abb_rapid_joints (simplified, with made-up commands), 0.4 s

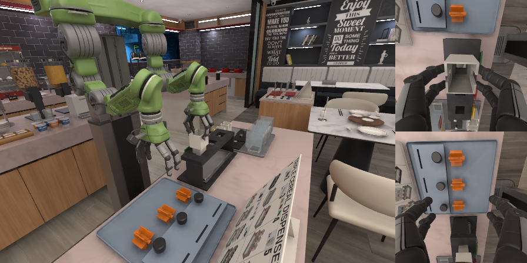R joints 9 -19 77 54 122 146 -67, 480 -259 234, 0 0 -100, -100 0 0, 107, tips 19 -62 146, 18 61 147, -18 61 147, -18 -62 147. L joints -26 -12 81 39 51 -137 78, 476 5 241, 1 1 -100, -100 0 -1, 54, tips 18 35 146, 18 -35 146, -18 -35 146, -18 35 146. Torso joints 800. Base. Camera 863 -608 559, -50 77 -39, 85 53 -3
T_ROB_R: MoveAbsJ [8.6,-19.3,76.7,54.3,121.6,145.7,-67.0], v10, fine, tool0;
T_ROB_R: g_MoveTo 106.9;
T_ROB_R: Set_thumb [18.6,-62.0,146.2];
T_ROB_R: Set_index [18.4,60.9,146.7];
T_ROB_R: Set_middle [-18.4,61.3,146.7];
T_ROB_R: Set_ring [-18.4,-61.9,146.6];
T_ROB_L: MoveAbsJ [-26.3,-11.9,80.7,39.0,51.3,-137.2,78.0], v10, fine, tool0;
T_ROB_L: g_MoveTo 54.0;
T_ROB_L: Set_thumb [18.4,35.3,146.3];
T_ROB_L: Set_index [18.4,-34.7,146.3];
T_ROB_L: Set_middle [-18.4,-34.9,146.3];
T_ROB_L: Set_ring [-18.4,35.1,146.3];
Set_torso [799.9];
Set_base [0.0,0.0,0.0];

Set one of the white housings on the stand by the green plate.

T_ROB_R: g_MoveTo 106.7;
T_ROB_R: Set_thumb [18.6,-61.0,146.2];
T_ROB_R: Set_index [18.4,61.3,146.7];
T_ROB_R: Set_middle [-18.4,61.1,146.5];
T_ROB_R: Set_ring [-18.4,-61.5,146.7];
T_ROB_L: MoveAbsJ [-26.2,-12.1,79.0,39.9,49.9,-135.3,76.6], v30, fine, tool0;
T_ROB_L: g_MoveTo 38.9;
T_ROB_L: Set_thumb [18.4,18.1,142.2];
T_ROB_L: Set_index [18.4,-7.7,139.3];
T_ROB_L: Set_middle [-18.4,-7.8,139.3];
T_ROB_L: Set_ring [-18.4,8.1,139.3];
Set_base [0.0,-0.1,0.0];
